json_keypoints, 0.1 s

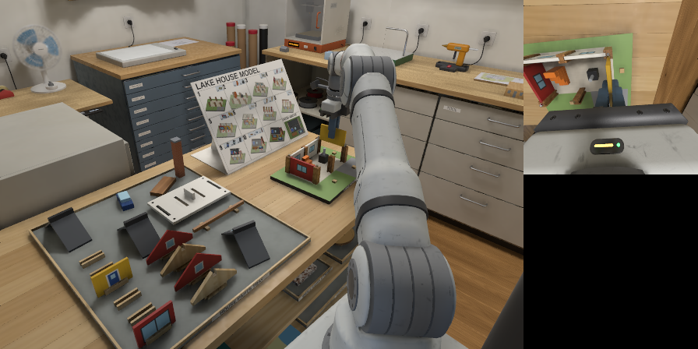R 571 -533 100, 1 0 -100, 15 -99 0, 5. Base. Camera -56 345 585, 63 -57 -52, -67 -74 1
{"arm": {"points": [569.9, -533.2, 219.5, 568.7, -520.7, 99.5, 572.5, -545.7, 99.5]}, "base": [0.0, 0.0, 0.000]}

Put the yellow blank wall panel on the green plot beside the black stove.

{"arm": {"points": [570.4, -533.0, 217.3, 569.3, -523.2, 97.2, 572.3, -543.2, 97.3]}}
